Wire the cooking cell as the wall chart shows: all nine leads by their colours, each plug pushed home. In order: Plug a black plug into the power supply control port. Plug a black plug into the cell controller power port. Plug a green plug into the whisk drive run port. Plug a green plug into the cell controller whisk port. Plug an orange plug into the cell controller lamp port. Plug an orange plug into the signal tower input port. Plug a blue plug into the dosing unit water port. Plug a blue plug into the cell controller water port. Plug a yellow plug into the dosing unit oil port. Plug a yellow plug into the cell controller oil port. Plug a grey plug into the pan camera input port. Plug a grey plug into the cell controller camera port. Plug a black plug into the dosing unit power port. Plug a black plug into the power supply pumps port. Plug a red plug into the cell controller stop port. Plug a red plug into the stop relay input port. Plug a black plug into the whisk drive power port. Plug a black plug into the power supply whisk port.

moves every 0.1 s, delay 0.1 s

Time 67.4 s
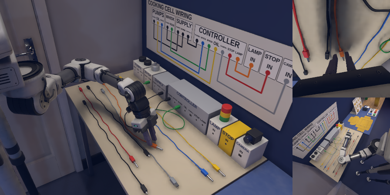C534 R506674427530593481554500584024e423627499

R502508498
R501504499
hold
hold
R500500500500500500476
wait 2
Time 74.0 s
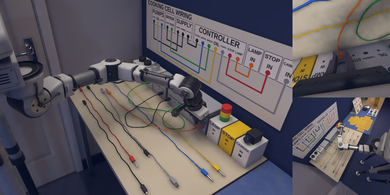C534 R555664447531593518447501585024e460617482

R469464507500489500500e484480514
R462471518500485500500e478486517
R457484527500482501500e471495520
R455493534499481501500e466500521
R455498536499480501500e464501520
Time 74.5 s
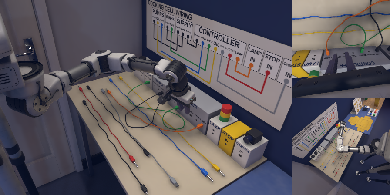C534 R535651457525593525427501569024e447611491

R455500537500480501500e461492520
R455501537500480501500e460485517
R455501538500480501500e457486516
R455500537500481500500e456482513
R455501536500481500500e456483510
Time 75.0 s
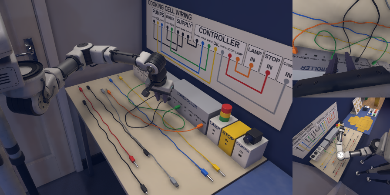C534 R512651476515594532408501539024e425605500

R455500536499480501500e457491508
R456500536499480501500e458489505
R456500536500481500500e457482502
R455500535500481500500e456485500
R455500535500481501500
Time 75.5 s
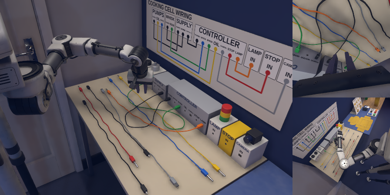C534 R489651495503594534400501505024e402598503

R456500535499481501500
R456500535500481500500e460503496
R456501535500481500500e462500494
R456504535500481500500e464489491
R457511534500480500500e467486490
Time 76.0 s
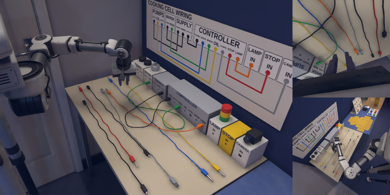C534 R466652513491594532404501471024e381598500

R459517531500481500500e474497492
R468521525500484500500e481508495
R477521518500488500500e488511497
R485517511500493500500e493508498
R491510507
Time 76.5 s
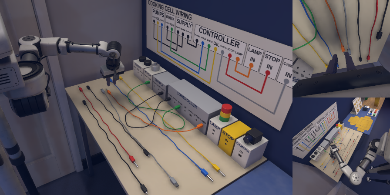C534 R451662525484594529415501448024e371599497

R495505504
hold
hold
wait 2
R499508502500500501495
R497516504
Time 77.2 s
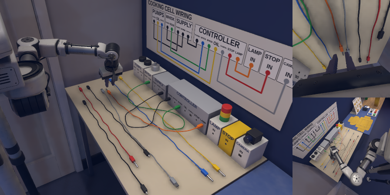C534 R449663526483594529415501448024e371600497

R495523506500499500500
R495525507
R496523507e499509500
R497518505
R497512504
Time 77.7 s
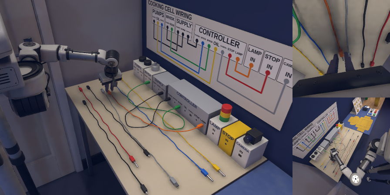C534 R447675529483594529415501447019e370606497

R498508503
hold
hold
hold
R500500500500500500481
hold
